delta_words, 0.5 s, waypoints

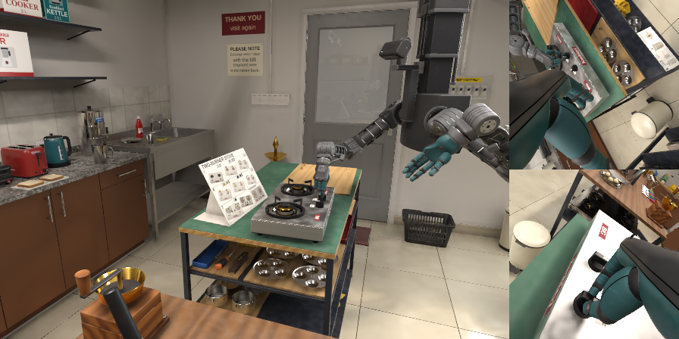R 316 527 1511, -1 100 -2, -36 -2 -93, 0, tips 15 36 124, 16 57 125, 7 45 63, -10 43 56. L 515 292 1020, -70 64 -31, 6 -38 -92, 96, tips 15 12 123, 21 -106 124, 4 -106 125, -13 -107 122. Base. Camera 1496, 0 26 97, 100 0 0

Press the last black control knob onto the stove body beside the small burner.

R down 16 tipaway 0 close 1t502516494i503483493m500500500r500500500 L up 1 B500501500
